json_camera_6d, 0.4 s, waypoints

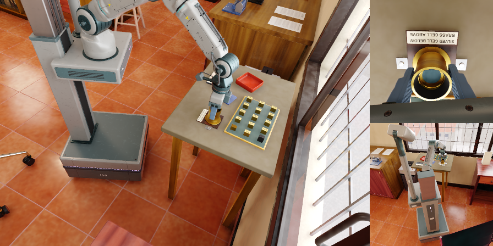R 120 -45 970, -9 68 73, 33 -67 66, 49. Base. Camera 1516, 9 -67 -73
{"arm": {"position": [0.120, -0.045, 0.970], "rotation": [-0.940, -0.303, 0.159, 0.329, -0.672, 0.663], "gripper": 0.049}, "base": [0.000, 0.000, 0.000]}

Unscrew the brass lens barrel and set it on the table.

{"arm": {"position": [0.122, -0.044, 0.970], "rotation": [-0.859, 0.320, -0.401, -0.504, -0.669, 0.546], "gripper": 0.039}, "base": [0.000, 0.000, 0.001]}
